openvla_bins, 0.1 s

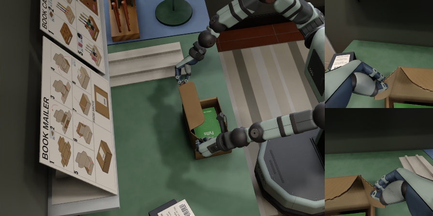R 83 -98 1820, 2 99 16, -92 -4 39, 0, tips 12 33 104, 17 45 105, 4 44 105, -11 44 101. L 138 123 1667, -24 -16 96, 76 -64 8, 0, tips 12 -32 105, 19 -44 106, 3 -43 104, -11 -42 102. Base. Camera 1653, -7 -55 -83

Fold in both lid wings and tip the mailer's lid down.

132 129 128 126 134 141 0 128 128 128 128 128 128 128 128 128 128 128 128 131 126 130 130 118 118 0 128 128 128 128 128 128 128 128 128 128 128 128 128 128 128
